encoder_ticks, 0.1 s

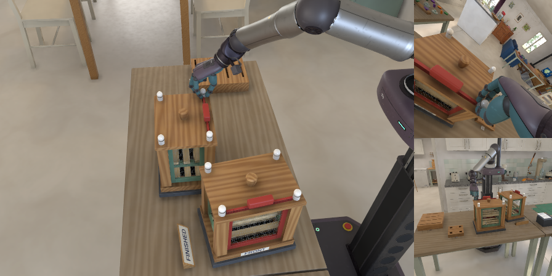R joints 9 72 -41 76 -73 -44 77, 634 -292 1083, 5 -4 -100, 100 0 5, 8, tips 16 33 124, 25 54 125, 2 59 125, -10 43 56, -22 42 51. Torso joints 977. Base. Camera 725 725 1915, -7 -69 -72, -99 10 0
2150,2867,1576,2916,1223,1548,2929,8,16,33,124,25,54,125,2,59,125,-10,43,56,-22,42,51,977,0,0,2048

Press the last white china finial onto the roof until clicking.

2148,2859,1574,2923,1216,1546,2931,16,16,28,124,25,61,124,2,64,125,-10,43,57,-21,42,51,977,0,0,2048
